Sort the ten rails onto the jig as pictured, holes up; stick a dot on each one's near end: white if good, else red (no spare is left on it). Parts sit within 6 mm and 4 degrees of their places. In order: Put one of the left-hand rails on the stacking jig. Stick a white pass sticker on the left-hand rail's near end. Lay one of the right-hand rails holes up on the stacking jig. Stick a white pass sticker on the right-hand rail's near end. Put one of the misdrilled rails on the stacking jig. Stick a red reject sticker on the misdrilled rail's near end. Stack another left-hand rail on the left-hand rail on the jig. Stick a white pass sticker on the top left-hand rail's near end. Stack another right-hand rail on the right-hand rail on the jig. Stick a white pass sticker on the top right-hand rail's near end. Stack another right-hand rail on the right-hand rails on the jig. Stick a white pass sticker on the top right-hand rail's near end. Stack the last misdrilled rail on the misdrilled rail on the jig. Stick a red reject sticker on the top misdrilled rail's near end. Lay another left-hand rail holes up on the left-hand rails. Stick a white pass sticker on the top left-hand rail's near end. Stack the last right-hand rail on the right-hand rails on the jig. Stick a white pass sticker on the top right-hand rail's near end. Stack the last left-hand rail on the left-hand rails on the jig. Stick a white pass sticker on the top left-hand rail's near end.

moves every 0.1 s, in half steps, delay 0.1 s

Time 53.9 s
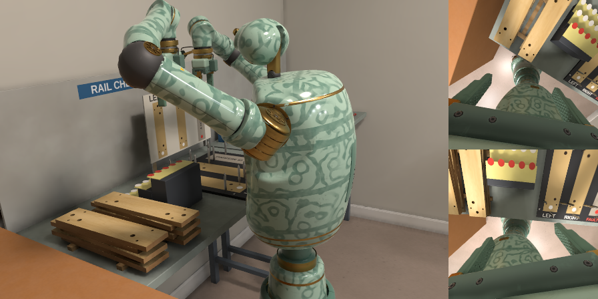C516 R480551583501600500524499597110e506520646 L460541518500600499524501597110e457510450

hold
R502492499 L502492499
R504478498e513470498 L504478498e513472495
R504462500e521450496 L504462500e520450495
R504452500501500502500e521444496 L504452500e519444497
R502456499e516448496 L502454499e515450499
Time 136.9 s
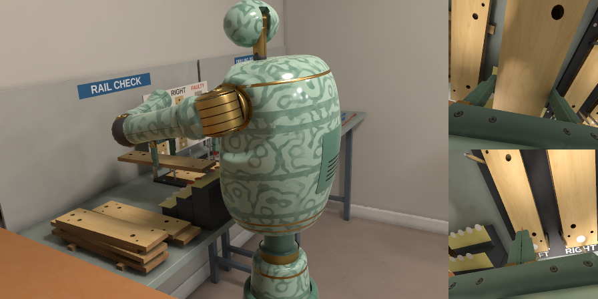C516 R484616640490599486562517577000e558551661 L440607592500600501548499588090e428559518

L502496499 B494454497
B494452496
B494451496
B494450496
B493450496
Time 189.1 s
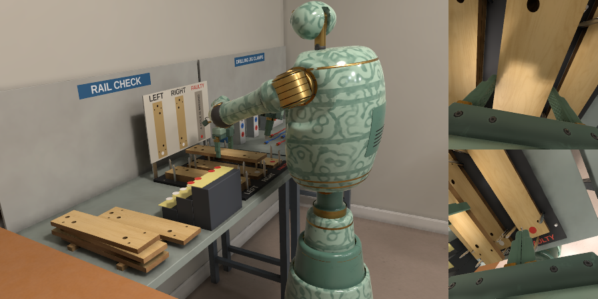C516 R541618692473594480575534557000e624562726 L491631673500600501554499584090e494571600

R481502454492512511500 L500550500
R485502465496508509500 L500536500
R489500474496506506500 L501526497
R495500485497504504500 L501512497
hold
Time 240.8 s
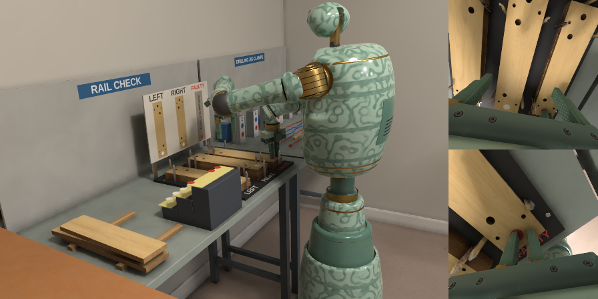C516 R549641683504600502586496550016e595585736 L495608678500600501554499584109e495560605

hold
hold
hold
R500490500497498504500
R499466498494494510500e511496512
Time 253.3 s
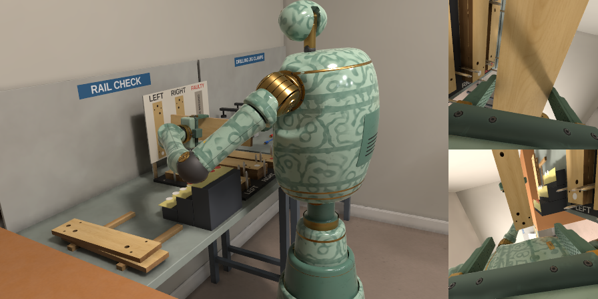C516 R533586657446505416504600504110e633584687 L477585625555508583505400506090e472588511

R504496496e498522483 L514492520508500494500
R502498499498500501500 L507496505
hold
hold
hold
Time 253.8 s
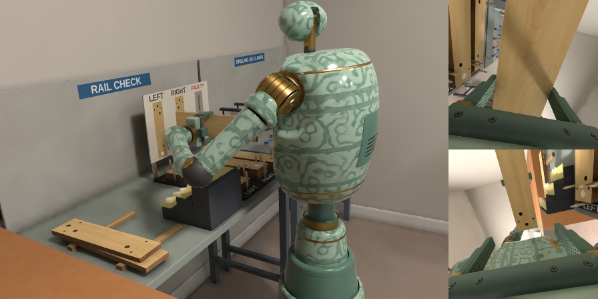C516 R534585657446499416500600499110e633590683 L481584631555499583500400499090e474592516

hold
hold
L502498499
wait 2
R479500486e477526489
R453500470e452544484
R427498456e430544490
R411498448e416540493
R399498441500502500500
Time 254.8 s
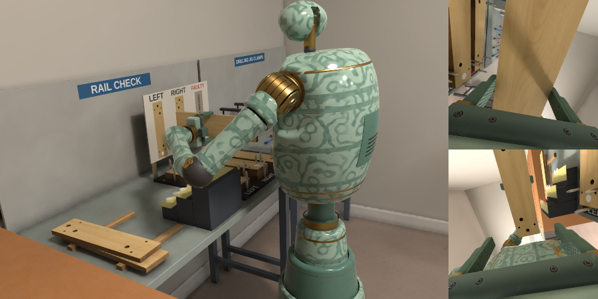C516 R524585651446499416500600499110e624597681 L481584631555499583500400499090e474592516

R392498438
R393500435
R401500436
R422498439
R442498442
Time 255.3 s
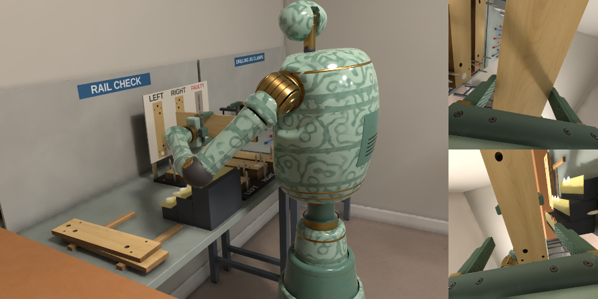C516 R496585634446499416500600499110e596605676 L481584631555499583500400499090e474592516

R460500451
R473500460 L502498499
R485500474e485508483
R495500489500502500460
R499500498500502500460
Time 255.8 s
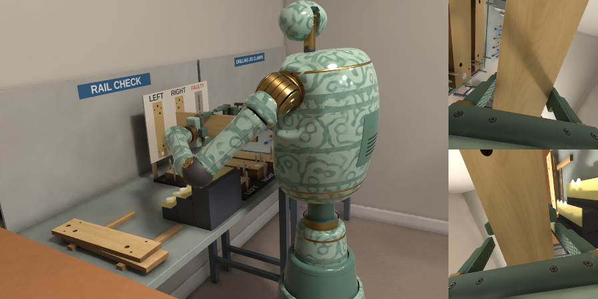C516 R485585622445499416500600499110e584607671 L481584630555499583500400499090e474592516

R501500502500500500460
R501498502500500500490
R502498499500500500490
R502498499500500500490
hold
hold
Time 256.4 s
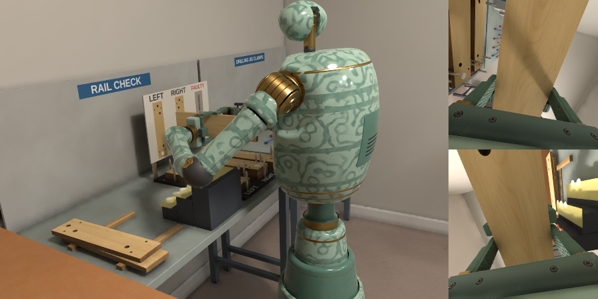C516 R485585622445499417500600499090e584607671 L481584631555499583499400499090e474592516

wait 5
R503498501
hold
hold
B500500499
B504504489
B510510472
B516516455
B520520446
B521520444
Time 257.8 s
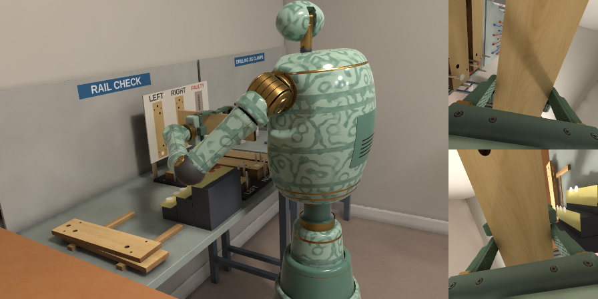C516 R484585628439499421500600499090e587607669 L481584637561499579500400499090e465592523

B517517453
B511511469
B505505487
hold
hold
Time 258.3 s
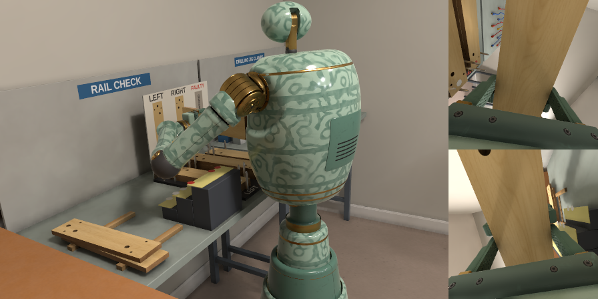C516 R482585639428499431500600499090e590607664 L480584648572499569499400499090e448592538

hold
hold
R500500500 L500500500500500500519
hold
hold
